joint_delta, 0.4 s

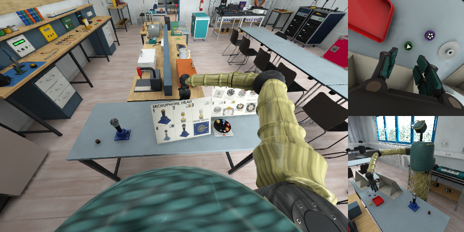R joints 90 38 70 84 97 76 40, 812 -227 949, -13 -1 -99, 6 -100 0, 51. Torso joints 813. Base. Head -10 50. Camera 126 -15 1657, 63 -11 -77, -17 -98 0

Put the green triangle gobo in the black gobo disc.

R473491488482489470494489
